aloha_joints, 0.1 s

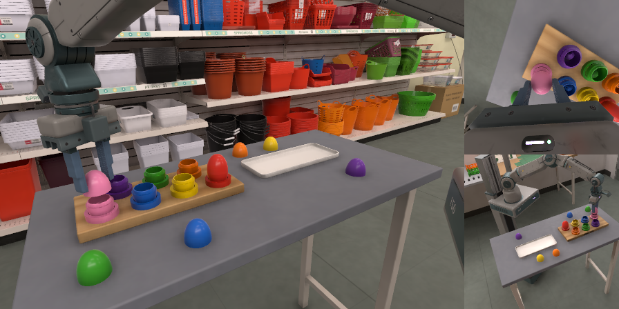R joints -29 63 -37 58 35 69 -4, 718 144 96, 0 0 -100, 0 -100 0, 43. Torso joints 537. Base. Camera 291 424 304, 44 -82 -36, -89 -46 -4
[-0.500, 1.095, -0.646, 1.007, 0.606, 1.208, -0.076, 0.39, 0.537, 0.000, 0.000, 0.000]

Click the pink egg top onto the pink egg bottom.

[-0.498, 1.108, -0.640, 1.010, 0.609, 1.192, -0.077, 0.30, 0.537, 0.000, 0.000, 0.000]
